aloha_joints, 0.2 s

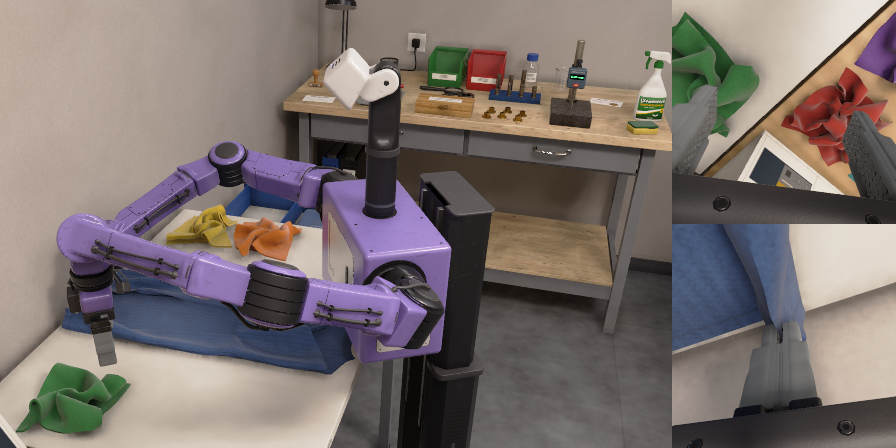R joints 101 42 63 78 -86 -63 94, 690 -292 202, 49 -11 -87, 50 85 17, 2. L joints 119 21 67 66 85 112 -173, 588 126 387, -3 -3 -100, -8 100 -3, 94. Torso joints 685. Base. Camera 460 1226 1159, -22 -86 -46, -97 24 2
[2.081, 0.371, 1.177, 1.151, 1.479, 1.956, -3.011, 1.00, 1.761, 0.725, 1.102, 1.362, -1.507, -1.099, 1.648, 0.02, 0.685, 0.000, 0.000, 0.000]

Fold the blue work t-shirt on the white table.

[2.081, 0.370, 1.177, 1.151, 1.479, 1.955, -3.011, 1.00, 1.739, 0.874, 1.097, 1.459, -1.588, -0.934, 1.607, 0.00, 0.685, 0.000, 0.000, -0.001]
